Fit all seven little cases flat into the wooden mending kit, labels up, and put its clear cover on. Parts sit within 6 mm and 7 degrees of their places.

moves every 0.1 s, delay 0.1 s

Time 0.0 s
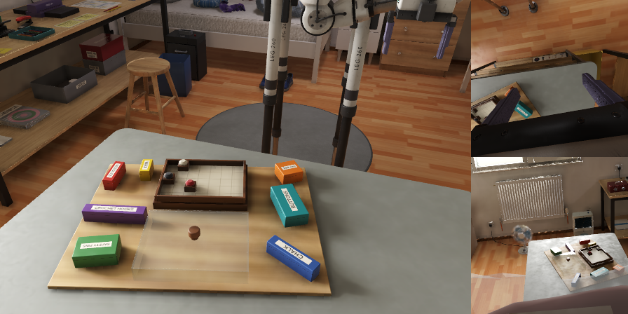C534 R599576477500600501597501475110e645551547

hold
B504499500
B514497500
B528495500
B542492500
B553490500
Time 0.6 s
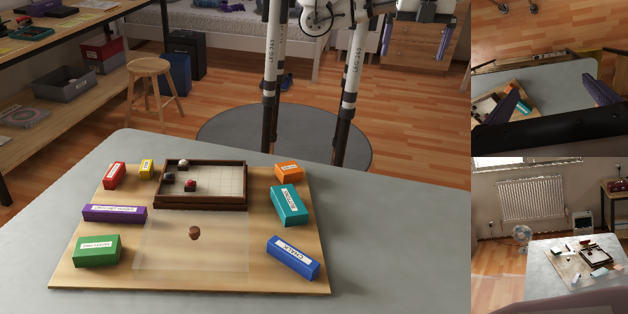C534 R596575471500600500597501475110e642551542

B560489500
B563489501
B562489501
B557489500
B550490500
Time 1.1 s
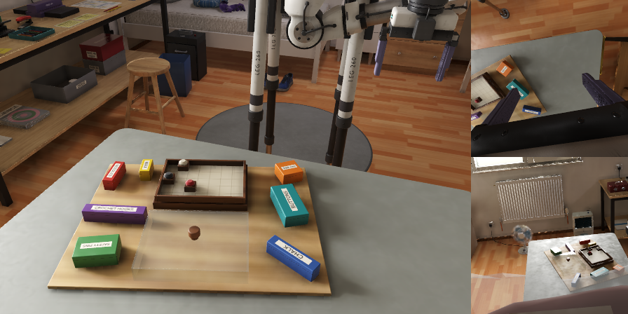C534 R583576441500600501597501475110e630551514

B539492500
B526495500
B511498500
hold
hold
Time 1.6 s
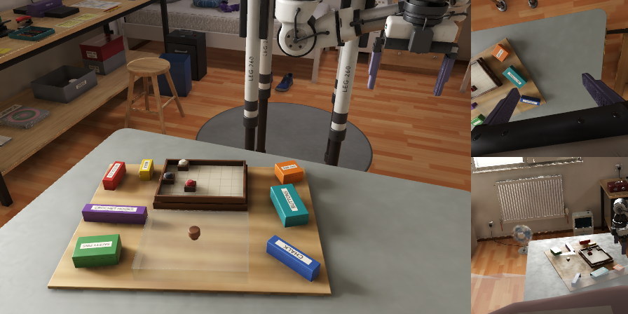C534 R576576427500600501597500475110e622551498

R492508494500496500460e496488500 B501500500
R483519486500491500460e493484495
R475528480500485500460e491491484
R470533476499482500500e490501474
R468536474499481500500e488504469
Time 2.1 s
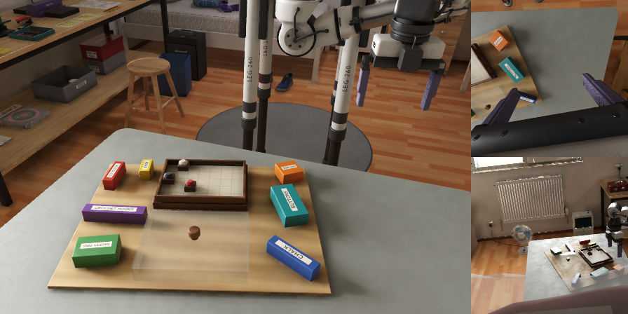C534 R569584422500600501600500491107e619547495

R466537473499481500460
R467536473499481501460
R467536474499481501473
R467537474499481501500
R466537473499481500500
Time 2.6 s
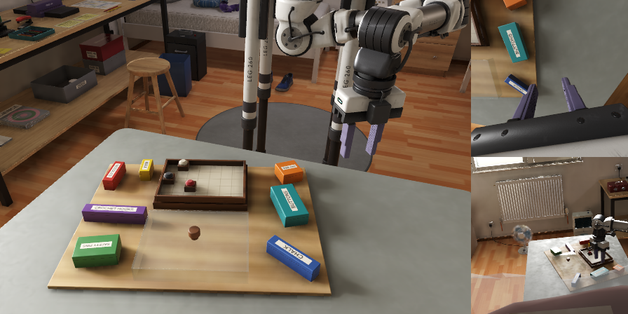C534 R552603408500600500597500525043e612550478

R466537473500480500500
R466536473500480500500
R467537473499481500500
R467538474499481500500
R469539475499482501500
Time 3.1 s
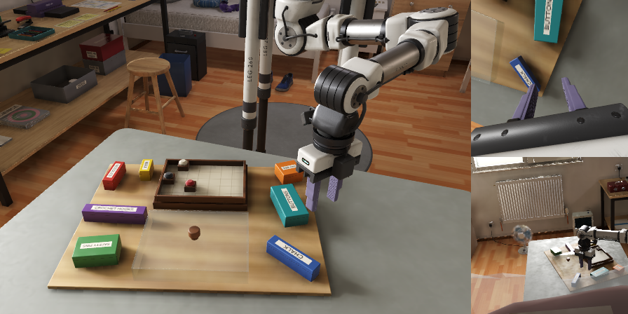C534 R535622394500600500583499556043e599557460

R471539477499483501500
R479534483499487500500
R487526490499492500500
R495514495
R498505498
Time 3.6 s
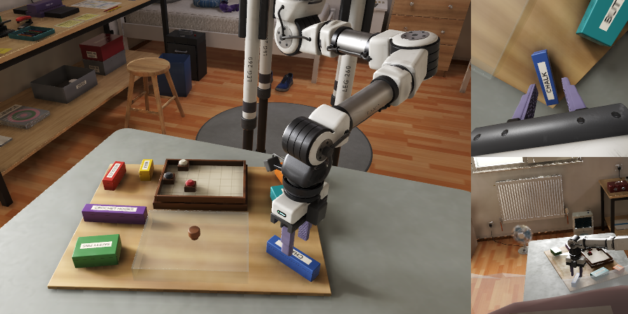C534 R524639386500600500568500574043e588566449

hold
hold
R500503498
R499507495
R499513496501499500500
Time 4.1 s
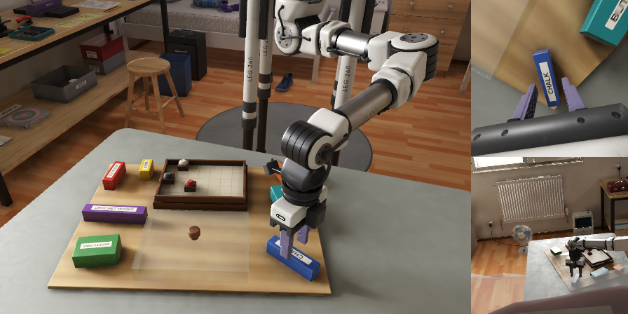C534 R524640385500600500568500574043e587567448

R500517498
R500514500500500500500
R500508500
hold
R500501500
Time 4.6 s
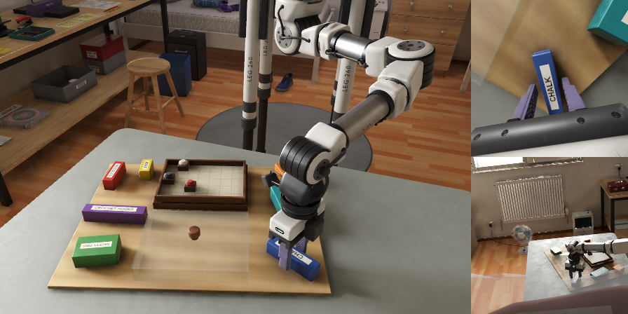C534 R524646384500600500567500574043e586571447

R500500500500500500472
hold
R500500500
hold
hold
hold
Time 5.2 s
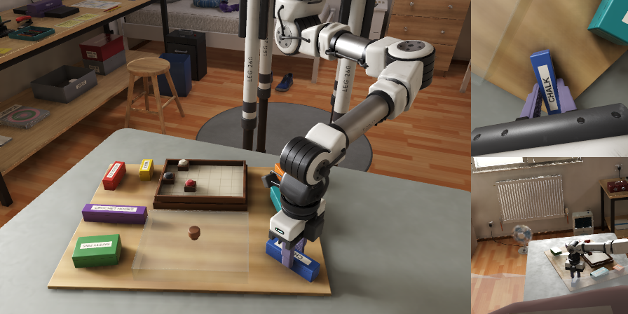C534 R524646384500600500567500574026e586571447

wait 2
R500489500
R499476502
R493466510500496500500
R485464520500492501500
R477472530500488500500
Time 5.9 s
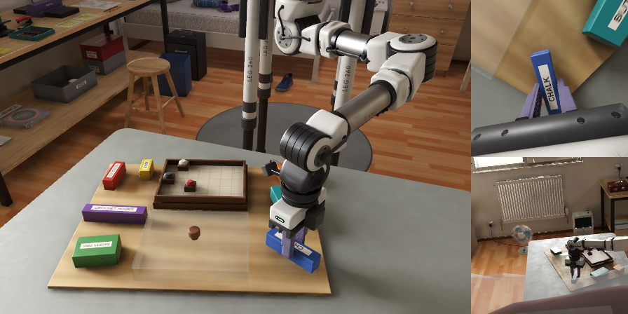C534 R523638385500600500566500575027e587566448

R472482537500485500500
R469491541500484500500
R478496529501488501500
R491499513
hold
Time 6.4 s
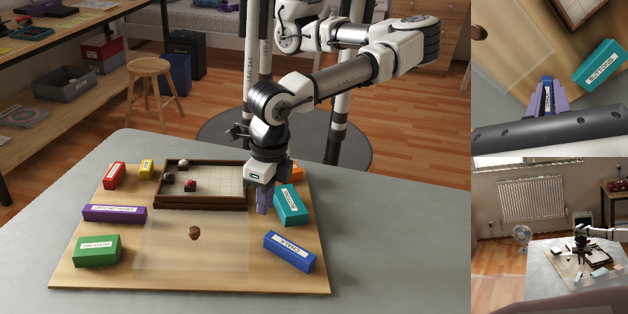C534 R510629402500600499546501589015e586558449

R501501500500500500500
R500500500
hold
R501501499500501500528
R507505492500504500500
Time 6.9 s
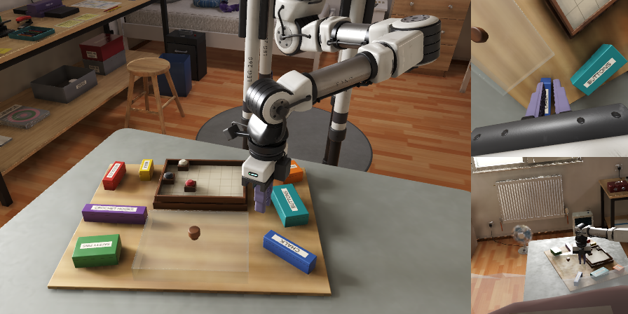C534 R510629403500600500545500589015e586558449

R515510483500507500500
R523516473500511500500
R526519468500514499500
R523517472500512499500
R516511480500509499500
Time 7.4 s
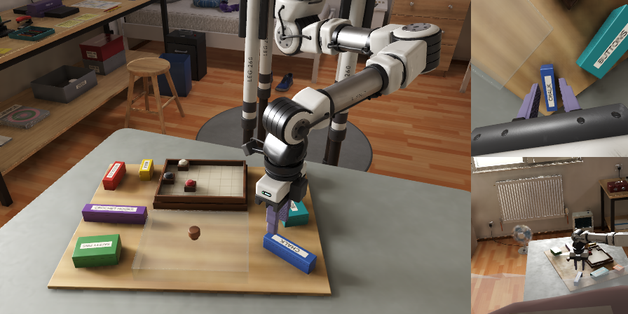C534 R518635393500600500558500581041e588563449

R509505489
hold
hold
R500500500
R500501500
R500505500500500501500
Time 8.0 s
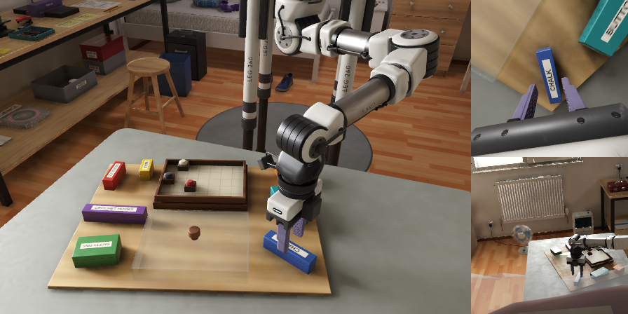C534 R522638388500600500565500576043e587566449

R500510501500500502500
R501516501
R500518500
R500514500
R499508500
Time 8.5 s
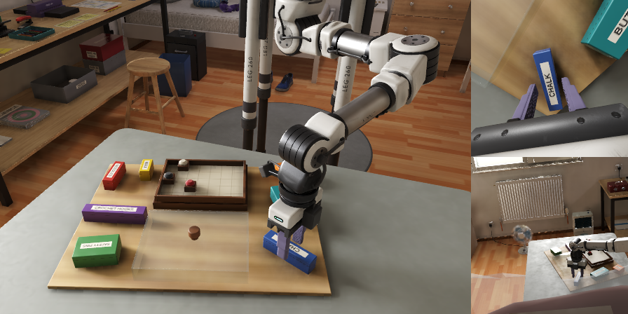C534 R523644388499600500564501576043e588569449

hold
R500501500
hold
R500500500500500500472
hold
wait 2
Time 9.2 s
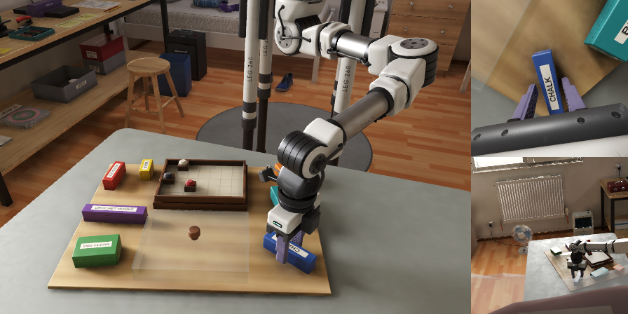C534 R522646388499600500565501576043e588570449

hold
hold
hold
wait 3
R500487500
R499473502500499500500
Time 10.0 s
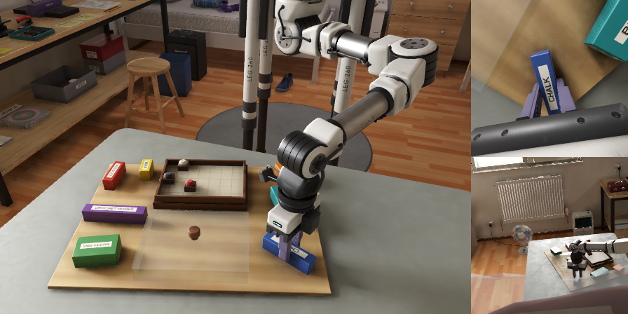C534 R522646388499600500565501576026e588570449

R491464512500495500500
R481464525500490500500
R472473536500486500500
R468483542501483500500
R466492545501482500500
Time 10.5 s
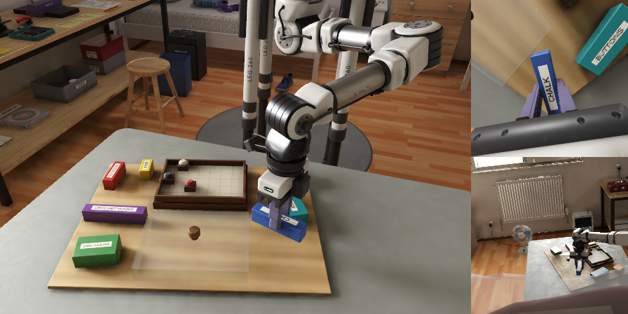C534 R516631397499600499554501584026e588560450

R465495545501482500500
R464497546500482500500
R465497545500481500500
R465499545501481500500
R467501543501482501500
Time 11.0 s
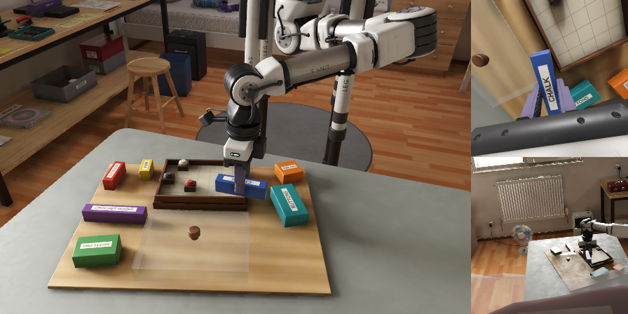C534 R498628420500600499524501597026e582554448

R474506534501486501500
R482509523500491500500
R491507511500495500500
R497503504
hold
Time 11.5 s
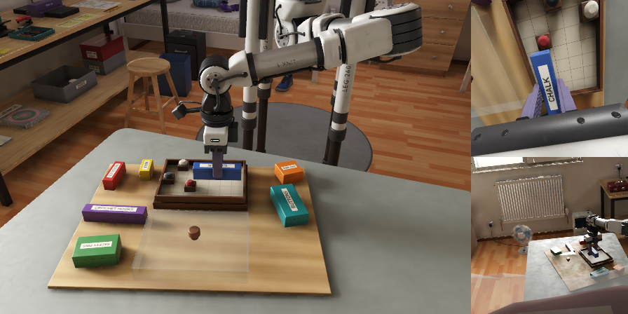C534 R486631435500600500503500600026e573552444

hold
R502509502501500500500
R504517504502500500500
R503516503
R502510500
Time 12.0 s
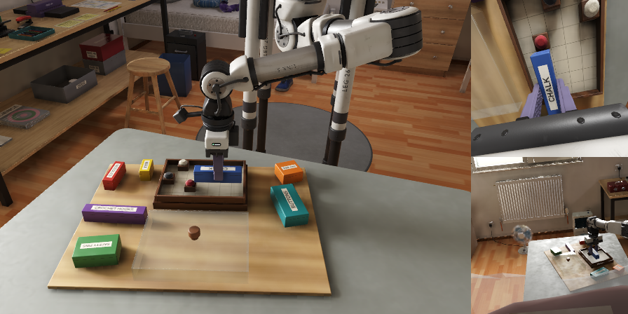C534 R487634436500600501502499600026e574554444

R500508500
R500510500
R500510500
R500509500500500500514
R500505500500500500507
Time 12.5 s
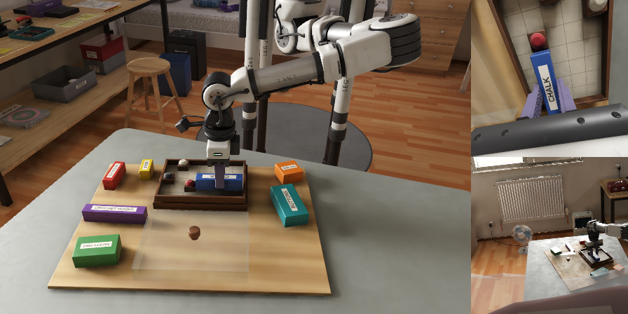C534 R487640436500600502502498600026e574557443

R500502500
hold
hold
hold
hold
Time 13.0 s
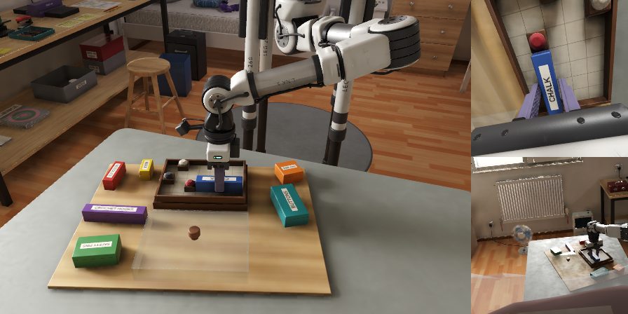C534 R487641436500600502502498600033e573557443

hold
R500489500
R498476499
R490468492
R479468483500499500538
R469478474500498500500
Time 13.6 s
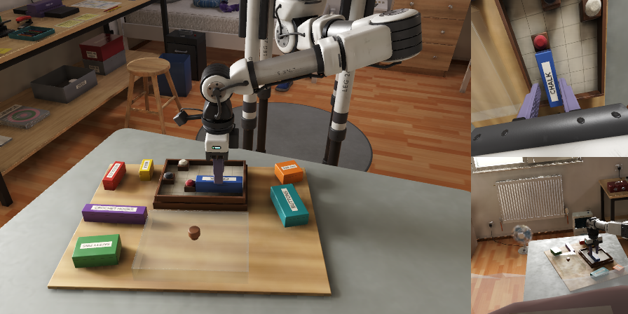C534 R485633435500600502502498600033e573553444

R462490469500497500500
R460500467500497500500
R460503467499497500500
R460505467499497500500
R459506467499497500500
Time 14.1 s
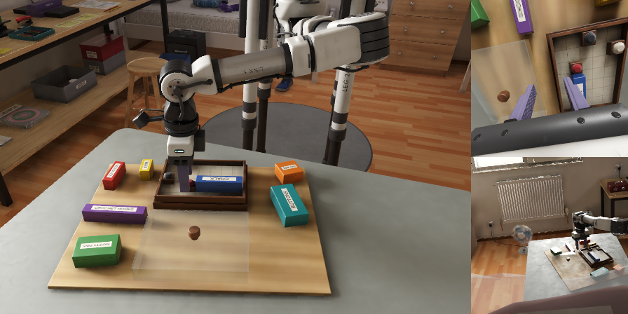C534 R467628420500600502498498600057e554555438

R459506466499497500500
R460506466499497500500
R460507466499497501500
R460507466498497501500
R461510467498497500500
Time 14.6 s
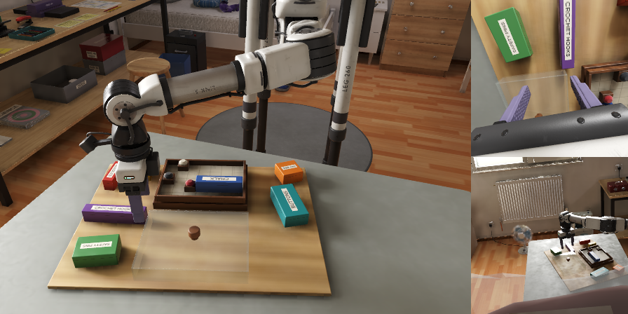C534 R446631402500600501492499600071e529562436

R463512469499498500500
R473515477499498500500
R483516485
R492511492
hold
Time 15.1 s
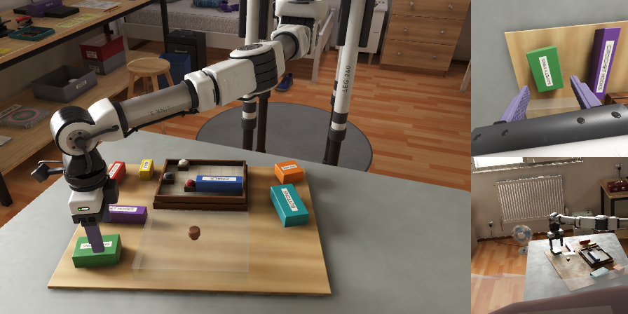C534 R430637389500600501488499599071e503571442

hold
hold
R499505500
R499511500500500501500
R499517501
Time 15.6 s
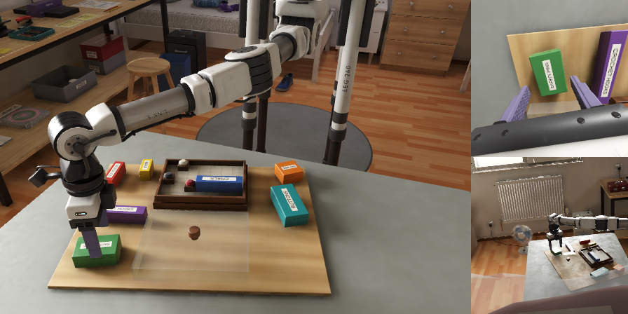C534 R430638388500600500488500599071e502572442

R500519500
R499515500
R500508500
R500503500
hold
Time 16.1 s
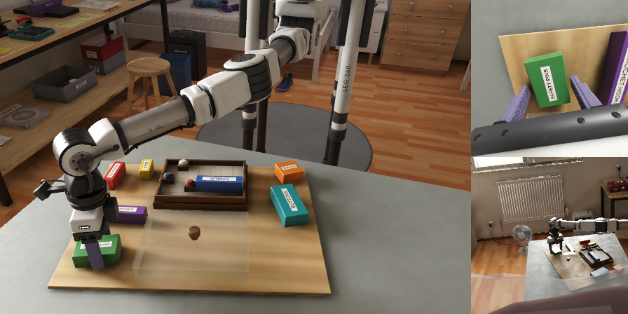C534 R429646388499600500489500599071e502576442

hold
R500500500500500500472
hold
R500500500
hold
hold
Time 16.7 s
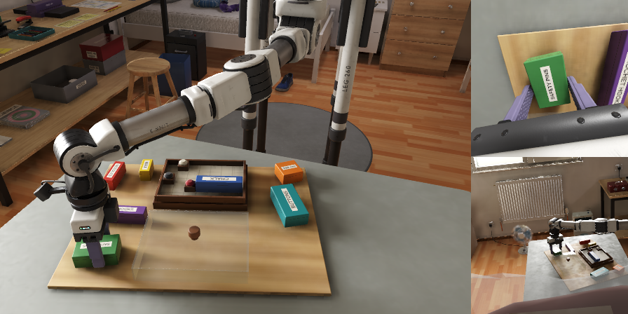C534 R429646388499600500488500599055e502576442

hold
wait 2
R500487500
R501473502500499500500
R510464509500494500500
R520465519500488500500
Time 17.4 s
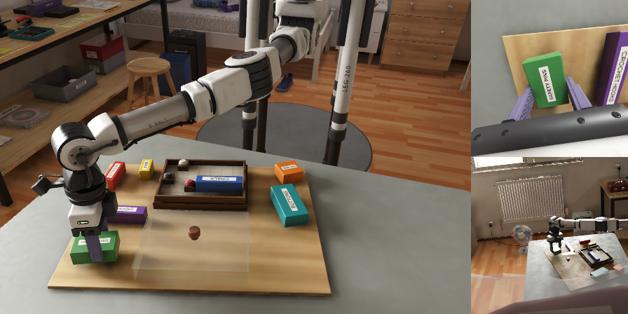C534 R429641388499600500488500599054e503574442

R527473525500483500500
R530483528501481500500
R531491530501480500500
R532495530501480500500
R532497531502480500500
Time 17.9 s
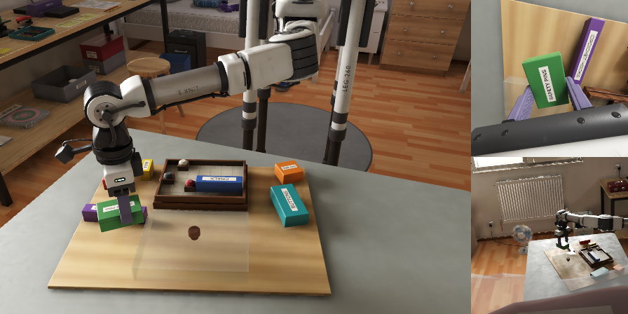C534 R442629401499600499461501592054e526561436

R531497530502480500500
R531498530501480499500
R531497530501481499500
R531497530501481500500
R531497530501480500500
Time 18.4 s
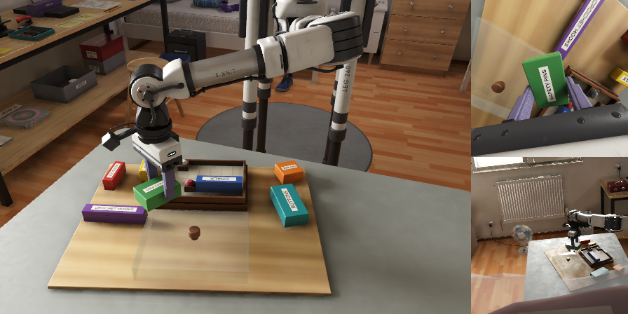C534 R458628417500600500431500573054e545553437

R531498530501480500500e533489508
R531498530501480500500e535500507
R531498529501481500500e535500508
R531498529501481500500e532497510
R531498529501481500500e533502510
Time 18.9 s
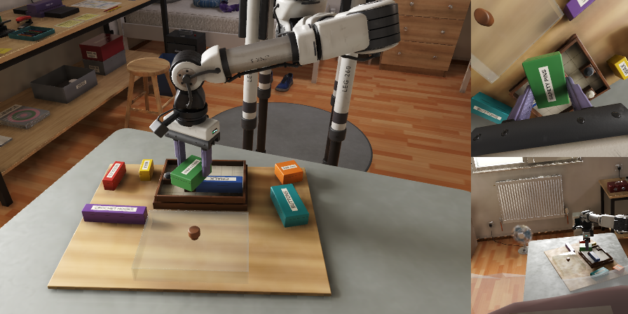C534 R474627432500600501410499545054e562549441

R531499530501480500500e534506511
R530500529501480500500
R529502528501482500500
R523506522501486500500
R516509515501490500500
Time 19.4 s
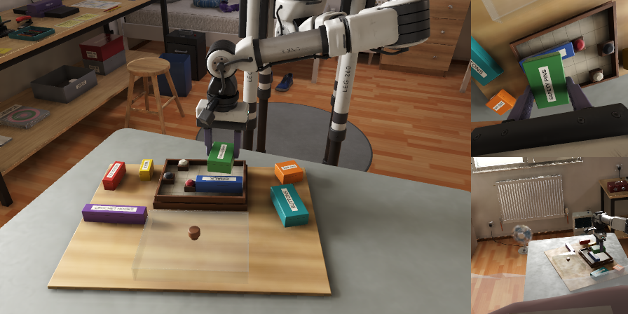C534 R490626447499600501401499512054e579548448

R508507508501494500500
R503503503500498500500
hold
hold
R498504503499501500500
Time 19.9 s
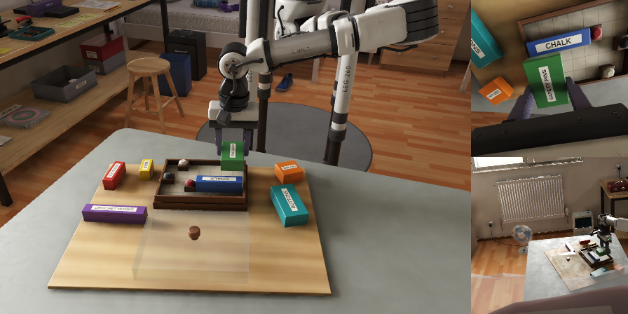C534 R494629452499600502400499502054e583548450

R497509505498501500500
R498510505
R499508502
R500507500
R500509499
